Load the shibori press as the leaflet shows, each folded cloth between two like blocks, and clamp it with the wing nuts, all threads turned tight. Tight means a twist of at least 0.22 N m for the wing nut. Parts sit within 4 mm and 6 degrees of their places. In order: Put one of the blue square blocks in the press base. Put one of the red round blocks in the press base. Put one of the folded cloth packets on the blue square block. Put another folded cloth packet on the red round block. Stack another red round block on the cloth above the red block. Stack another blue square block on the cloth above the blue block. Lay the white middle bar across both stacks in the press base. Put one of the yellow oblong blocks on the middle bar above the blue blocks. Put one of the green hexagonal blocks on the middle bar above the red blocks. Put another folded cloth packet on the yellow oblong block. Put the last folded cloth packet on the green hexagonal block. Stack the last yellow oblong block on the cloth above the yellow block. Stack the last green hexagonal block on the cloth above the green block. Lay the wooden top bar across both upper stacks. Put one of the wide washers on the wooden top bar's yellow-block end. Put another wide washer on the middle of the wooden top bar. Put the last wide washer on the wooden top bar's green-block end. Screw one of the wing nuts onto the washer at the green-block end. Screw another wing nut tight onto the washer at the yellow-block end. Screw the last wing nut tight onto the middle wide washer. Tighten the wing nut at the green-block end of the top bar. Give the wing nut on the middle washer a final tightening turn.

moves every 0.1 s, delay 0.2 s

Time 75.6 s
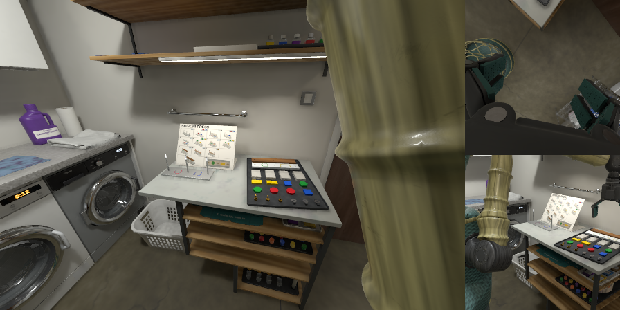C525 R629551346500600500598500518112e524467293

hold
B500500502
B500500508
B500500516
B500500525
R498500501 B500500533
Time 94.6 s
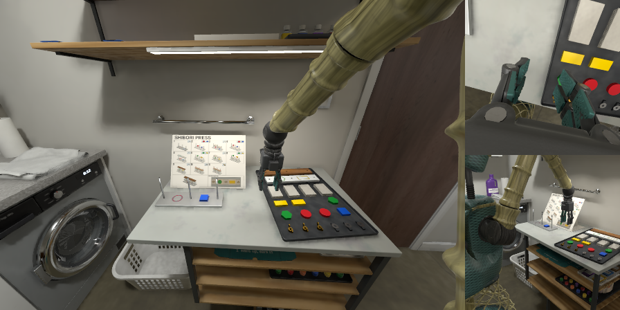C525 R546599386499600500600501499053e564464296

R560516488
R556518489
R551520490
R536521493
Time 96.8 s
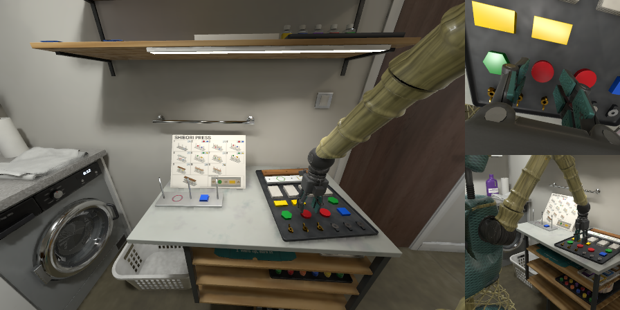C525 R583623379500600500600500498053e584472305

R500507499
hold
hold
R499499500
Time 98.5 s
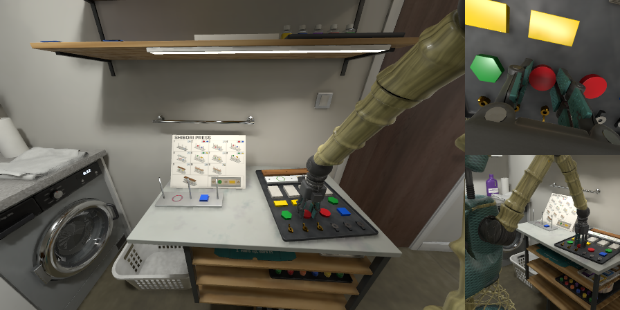C525 R583628379500600500600500498042e584474307

R482462502e491485477
R465462505
R449468509
R441476510
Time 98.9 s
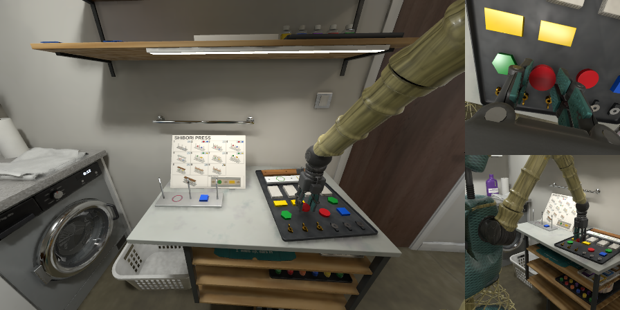C525 R575614380500600500600500498042e580468298

R437481511
R435483511
R435483511
R435484510
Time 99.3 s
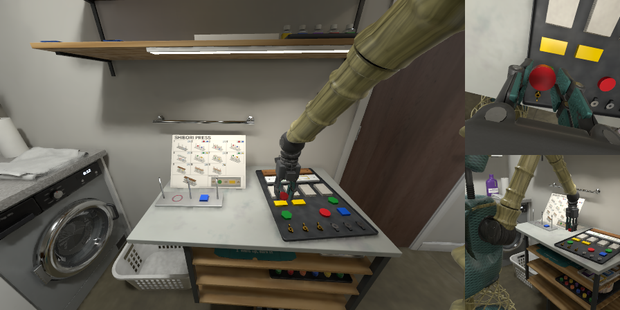C525 R549604385501600500600499498042e563465298

R435484511
R435484511
R434484511
R435485511
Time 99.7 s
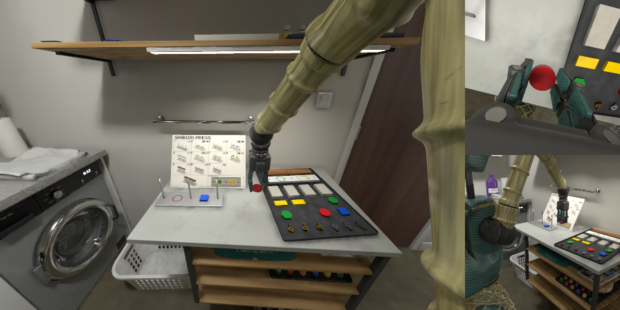C525 R521597389501600500600499498042e546465298

R435486511
R434487511e468509507
R434489512
R434490512
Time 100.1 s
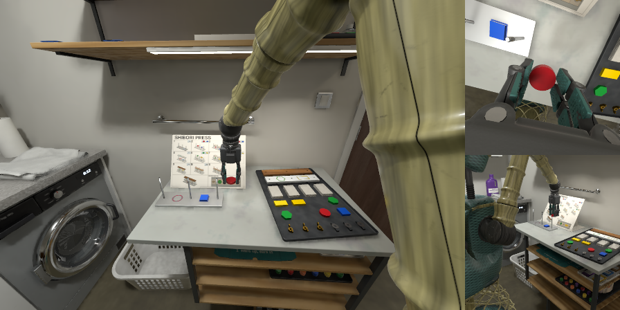C525 R493591394501600500600499498042e531468300

R434491512
R433493511e472518515
R434495511e480520521
R435498511e485523527
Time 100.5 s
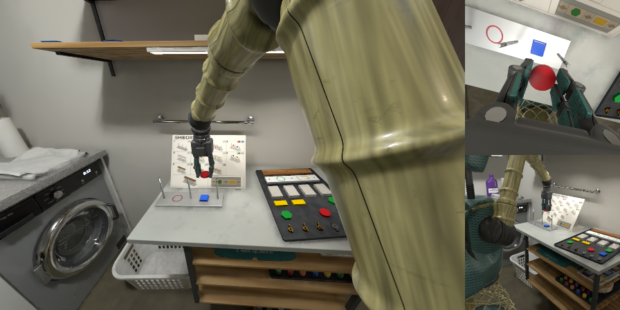C525 R464587399501600500600499498042e516475305

R438504511e485526530
R445513510e484528530
R463530507e484526525
R482546504e493523525
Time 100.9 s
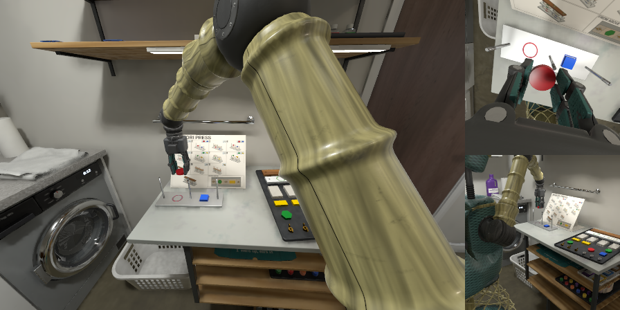C525 R437588403501600500600499498042e508486316

R494556502e501522527
R500558501e499522523
R501548500
R501532499
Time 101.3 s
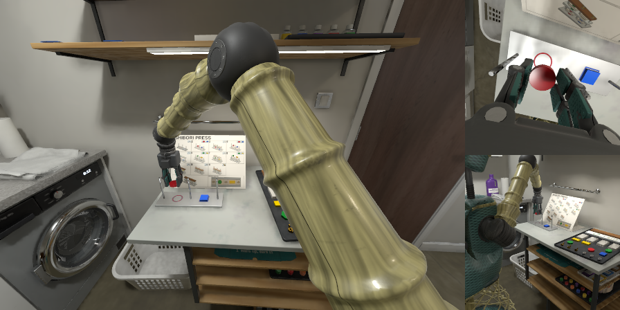C525 R432611404500600500600500498042e505497326

R501516499
hold
hold
hold
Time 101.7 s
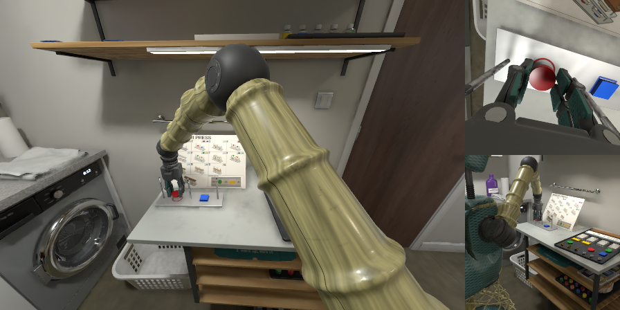C525 R433619404500600501600500498042e503500329

hold
R500507501
R500514501
R500515501
R500510500
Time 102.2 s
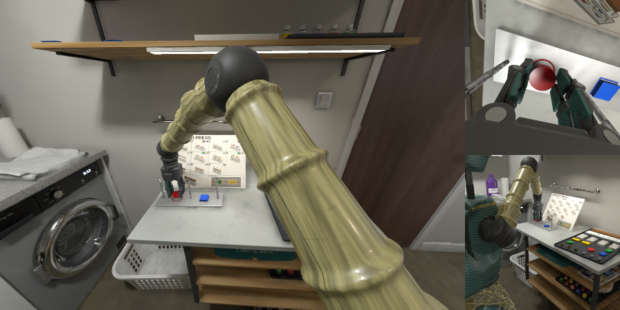C525 R432622404500600501600500498042e503501330

hold
hold
R500500500
hold
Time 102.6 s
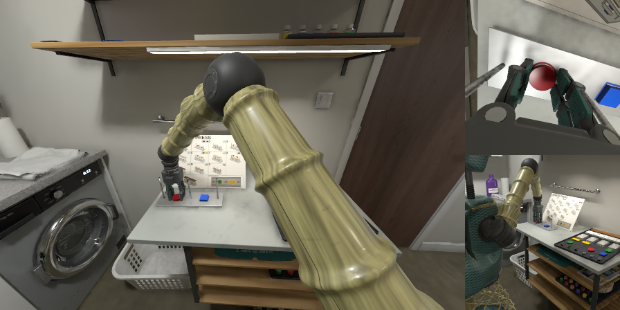C525 R432625404500600501600500498042e502502330

R500500500499500500511
hold
hold
hold
hold
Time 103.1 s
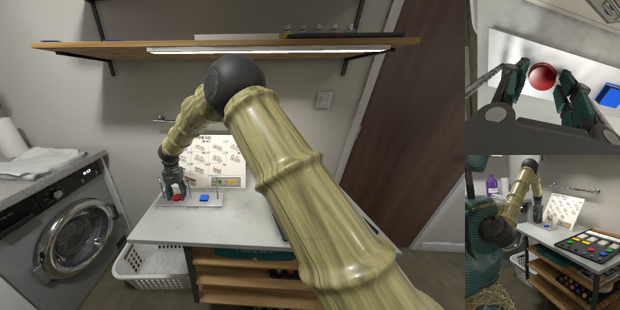C525 R433625404500600500600500498053e502503331

hold
R500486500
R500471500
R500453500
R500443500
R502441501e515478486
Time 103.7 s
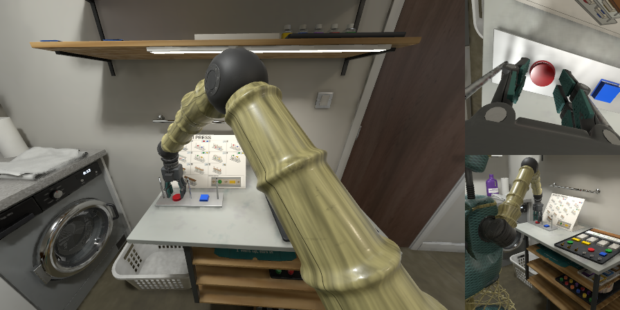C525 R432617404500600500600500498053e504498327

R507446501e517481489
R523459505500499500500
R541472509500499500513
R556486512
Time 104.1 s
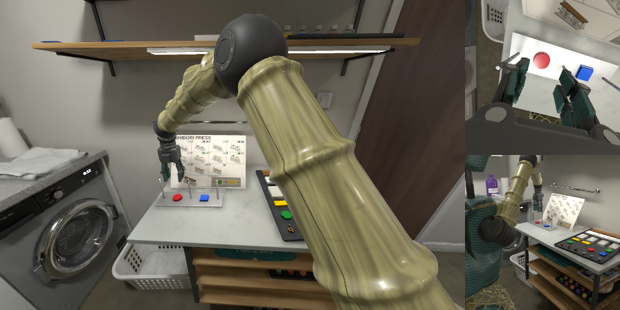C525 R435593405500600500600500498053e512489322

R563496513500499500500
R565502513
R564503512500498500500e544492504
R565505511e545494504
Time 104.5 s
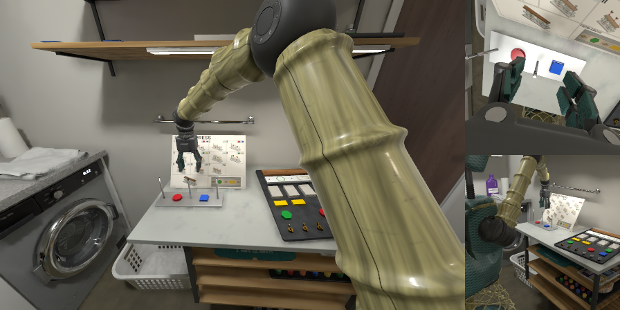C525 R459588410500600501600500499066e529483322

R565507509500498499500e543496502
R565509507500498499500
R565510506500498499500
R565512505500498499500
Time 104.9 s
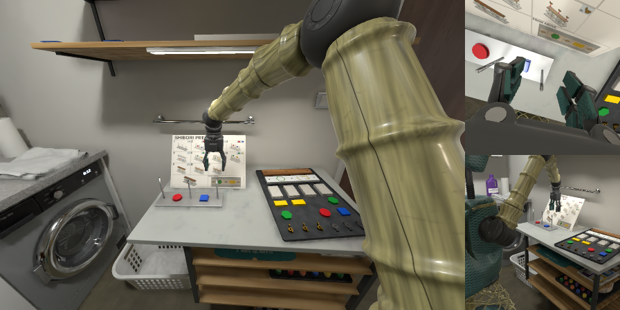C525 R488590414500600500600500502066e549480323

R565514504500498500500
R564516503500498500500e543503500
R563517502500498499500e542505500
R562519501500498499500
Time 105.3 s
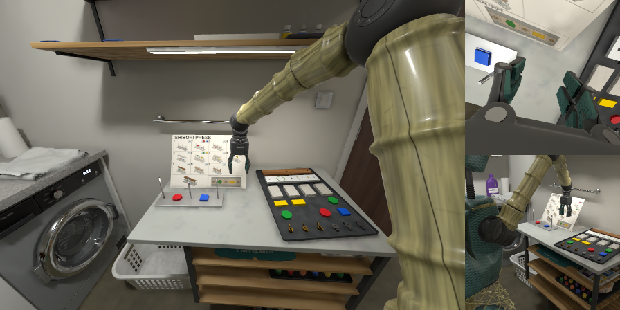C525 R516596416499600500600501505066e568481323

R562521499500498499500
R559523498
R553525499
R537524499
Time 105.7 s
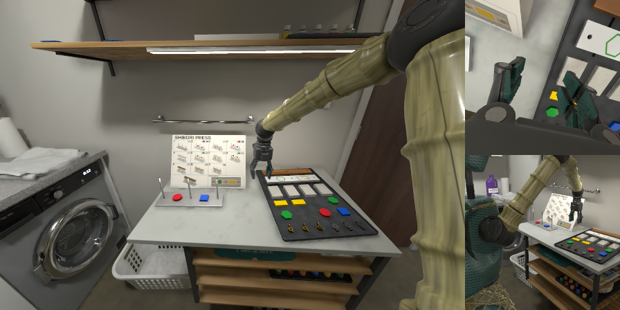C525 R543605417499600500600501508066e584484323

R520521499e513509505
R508512499e506506504
Re501501501
R499499500
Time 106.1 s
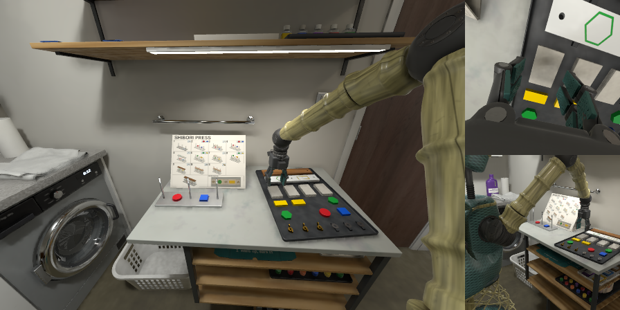C525 R557615416500600500600500508066e591488324

hold
hold
hold
R500509500500499500497
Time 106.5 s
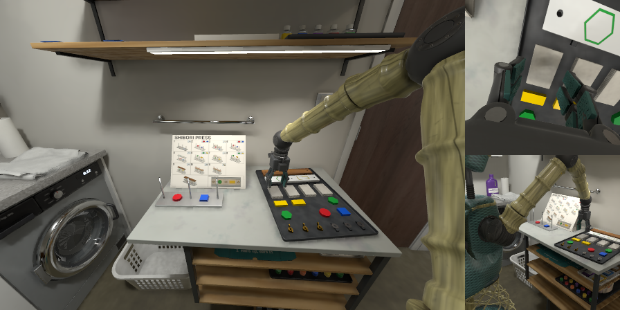C525 R558615416500600500600500508066e591488324

R501519501
R501524501500500500500
R501522500
R500516499
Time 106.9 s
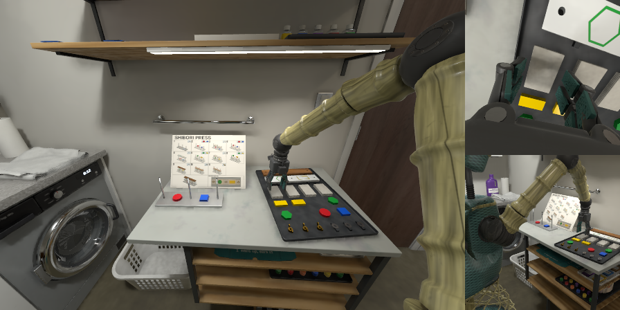C525 R558622417500600500600500509063e590490327

R499512499
R500507500
R500502500
hold
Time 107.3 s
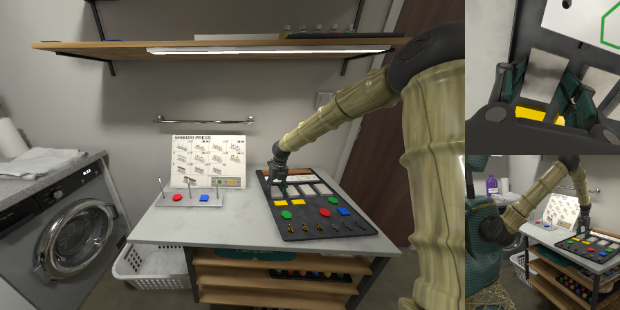C525 R558628417500600500600500509063e589493330

hold
R500499500500500500488
hold
hold
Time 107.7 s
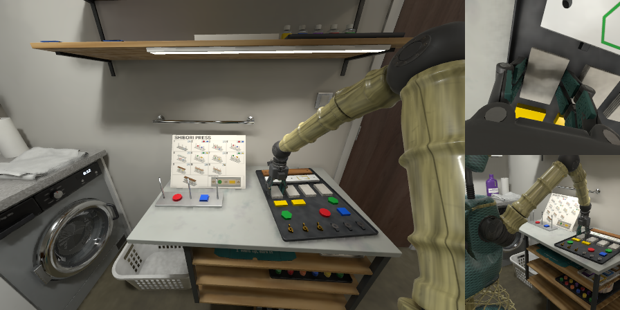C525 R558628417500600500600500509062e589492330

hold
R499500500
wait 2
R499487500
R497474499
